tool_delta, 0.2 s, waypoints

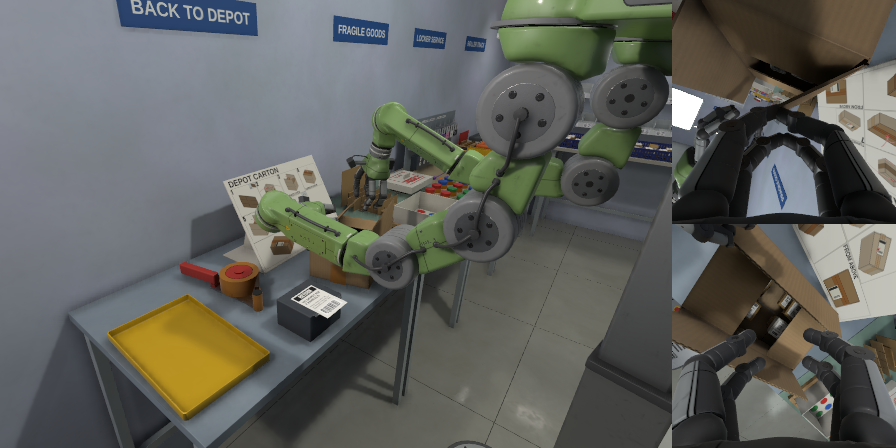R 102 391 1050, -16 96 23, -33 -27 90, 52, tips 19 -39 147, 18 30 147, -18 30 147, -18 -31 147. L -10 423 971, 47 39 79, -87 37 33, 0, tips 17 -3 142, 18 -9 148, -18 -5 145, -18 4 146. Base. Camera 614, 1 41 91, 100 -3 0

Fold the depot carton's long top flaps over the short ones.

R477497489491501463478t500512500i500488500m500488500r500512500 L504501502500500500500t502478485i500546465m500541469r500459468 B500500500
